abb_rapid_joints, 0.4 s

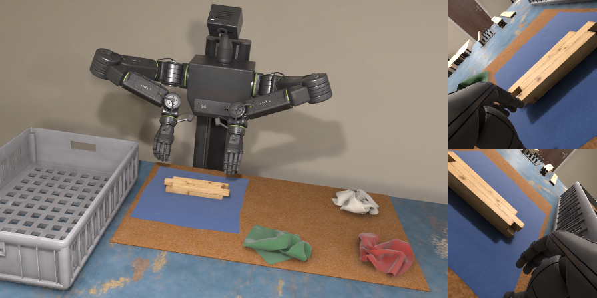R joints 112 48 -123 141 47 -73 103, 414 -141 59, 0 0 -100, 100 0 0, 32, tips 13 17 105, 17 61 105, 3 62 105, -10 62 102, -23 64 92. L joints 114 35 -122 135 52 -72 109, 431 91 65, 0 0 -100, -100 0 0, 79, tips 12 7 104, 18 -83 106, 3 -86 105, -11 -86 103, -23 -85 88. Torso joints 621. Base. Camera 1916 172 807, -91 -6 -41, -12 99 10
T_ROB_R: MoveAbsJ [111.7,48.5,-123.3,141.1,46.8,-72.7,102.8], vmax, fine, tool0;
T_ROB_R: g_MoveTo 32.2;
T_ROB_R: Set_thumb [12.7,16.8,104.5];
T_ROB_R: Set_index [17.4,61.4,105.1];
T_ROB_R: Set_middle [3.5,61.8,105.0];
T_ROB_R: Set_ring [-10.3,62.4,101.7];
T_ROB_R: Set_little [-23.5,64.0,92.0];
T_ROB_L: MoveAbsJ [113.6,35.4,-122.1,134.8,52.0,-71.6,109.0], vmax, fine, tool0;
T_ROB_L: g_MoveTo 78.6;
T_ROB_L: Set_thumb [12.5,6.8,104.4];
T_ROB_L: Set_index [17.7,-82.8,106.2];
T_ROB_L: Set_middle [3.1,-86.1,105.0];
T_ROB_L: Set_ring [-10.6,-85.7,102.6];
T_ROB_L: Set_little [-23.3,-84.7,87.5];
Set_torso [621.0];
Set_base [0.0,0.0,0.0];

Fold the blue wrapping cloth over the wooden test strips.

T_ROB_R: MoveAbsJ [108.6,40.1,-121.5,138.6,46.3,-74.8,108.8], vmax, fine, tool0;
T_ROB_R: g_MoveTo 32.5;
T_ROB_R: Set_thumb [12.7,16.6,104.5];
T_ROB_R: Set_index [17.4,62.0,105.6];
T_ROB_R: Set_middle [2.8,61.6,105.0];
T_ROB_R: Set_ring [-10.3,62.4,101.6];
T_ROB_R: Set_little [-23.4,63.8,92.0];
T_ROB_L: MoveAbsJ [111.7,36.4,-123.9,137.0,48.3,-72.6,111.1], vmax, fine, tool0;
T_ROB_L: g_MoveTo 78.7;
T_ROB_L: Set_thumb [12.5,6.9,104.6];
T_ROB_L: Set_index [17.6,-86.4,104.8];
T_ROB_L: Set_ring [-10.6,-85.3,102.6];
T_ROB_L: Set_little [-23.4,-85.9,87.3];
Set_base [0.0,0.2,0.0];
